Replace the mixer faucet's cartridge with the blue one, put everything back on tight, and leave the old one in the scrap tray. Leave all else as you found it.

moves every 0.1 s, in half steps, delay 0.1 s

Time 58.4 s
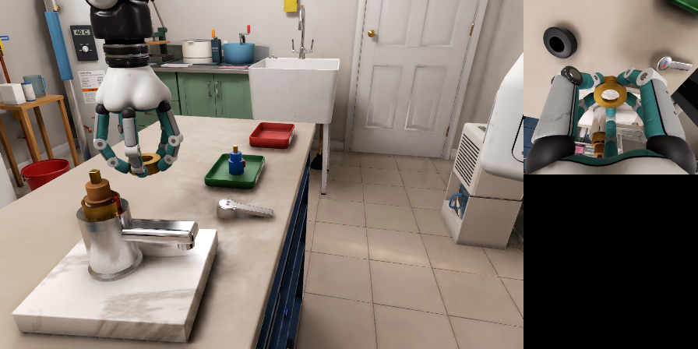C524 R452555377500600500565500424044t500470646i528491646m517524646r483524646l471491646e529425354

R506596533500536500500
R503584518501532502500
R502566506503526500500
R504542502501518502500
R504524499
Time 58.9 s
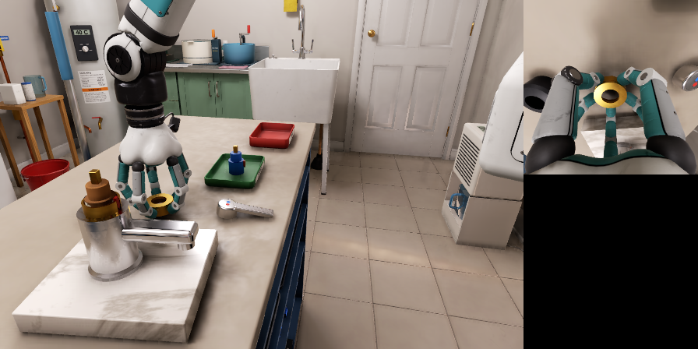C524 R453577384501600500540500408044t500470646i528491646m517524646r483524646l471491646e520440361

R503508500500502500500
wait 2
Rt500520491i473508486m482477485r516476485l528508485
Rt500507497i490503496m493491496r506491496l510503496
Rt500499500i500500501m500500501r500500501l500500501
Ri501500500m500501500r500501500l499500500
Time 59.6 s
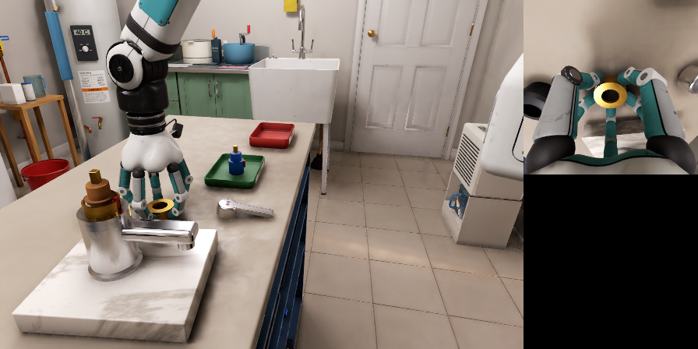C524 R453579384500600500538500407045t500469646i529490646m518524647r482525646l470490647e520442361

Rm500501500
Rt500500499i500500499m500500499r500500499l500500499
Rt500498500i502499500m502502500r499502500l498499500
R504496499t500497500i502499500m502503500r498503500l497499500
R504484499t500497500i503499500m502503500
R502470499t500499500i501500500
R502446496501502502500i501500500r499501500
